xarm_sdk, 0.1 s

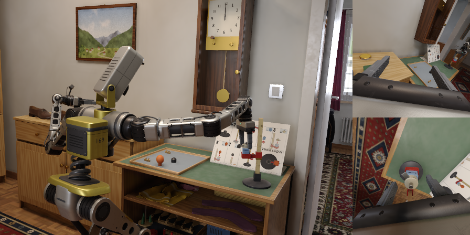R 472 -534 203, 5 -9 -99, 67 74 -3, 76. L 325 417 327, 83 -56 -7, -56 -83 4, 110. Base. Camera -973 -1100 570, 81 56 -16, 57 -82 4
right.set_servo_cartesian([472.4, -534.0, 203.0, -178.0, 5.9, 138.1])
right.set_gripper_position(588)
left.set_servo_cartesian([325.1, 416.5, 326.7, 150.5, -85.4, -4.6])
left.set_gripper_position(850)
base.move(0.0, 0.0, 0.0)

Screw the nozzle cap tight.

right.set_servo_cartesian([472.0, -534.6, 202.9, -178.0, 5.9, 138.1])
right.set_gripper_position(278)
left.set_servo_cartesian([325.0, 416.2, 326.6, 150.4, -85.4, -4.5])
base.move(-0.1, 0.0, 0.0)
